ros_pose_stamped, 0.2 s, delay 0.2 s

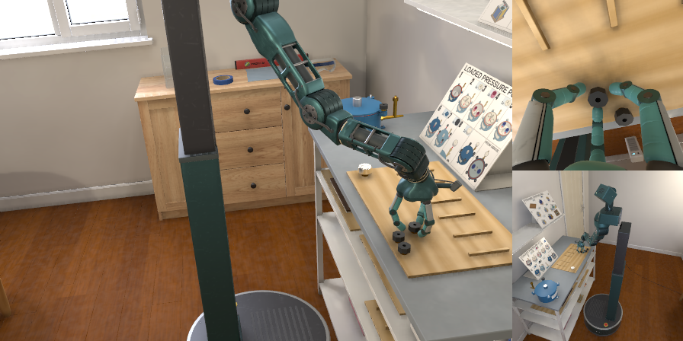R 413 -349 27, 0 0 -100, -74 -67 0, 42, tips 0 -30 153, 26 15 153, -25 14 153. Base. Camera -83 -1428 782, 8 89 -45, 99 -13 -8
pose: {position: {x: 0.4132, y: -0.3488, z: 0.0266}, orientation: {x: 0.915, y: -0.404, z: -0.001, w: 0.002}}
gripper: {position: 0.0422}
thumb: {thumb_x: 0.0000, thumb_y: -0.0297, thumb_z: 0.1528}
index: {index_x: 0.0256, index_y: 0.0148, index_z: 0.1526}
middle: {middle_x: -0.0251, middle_y: 0.0145, middle_z: 0.1527}
base: {forward: 0.0000, left: 0.0000, turn_left: 0.000}

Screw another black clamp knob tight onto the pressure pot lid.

pose: {position: {x: 0.4129, y: -0.3484, z: 0.0264}, orientation: {x: 0.915, y: -0.404, z: -0.001, w: 0.002}}
gripper: {position: 0.0115}
thumb: {thumb_x: 0.0000, thumb_y: -0.0135, thumb_z: 0.1489}
index: {index_x: 0.0082, index_y: 0.0047, index_z: 0.1469}
middle: {middle_x: -0.0076, middle_y: 0.0043, middle_z: 0.1470}
